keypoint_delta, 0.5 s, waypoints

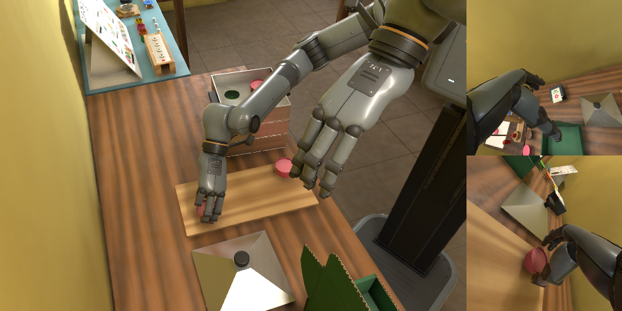R -63 785 578, -30 95 -11, 8 -9 -99, 65, tips 16 6 124, 27 88 125, 6 88 125, -13 41 66. L 132 369 361, 0 100 0, 71 0 70, 96, tips 17 13 122, 29 -106 123, 6 -107 125, -18 -107 121. Base. Camera 840, 0 72 69, 100 0 0

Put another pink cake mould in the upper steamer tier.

R501514500500500495499501504t500501500i500498500m500498500r500500500 L500500500500500500500500500 B500500500
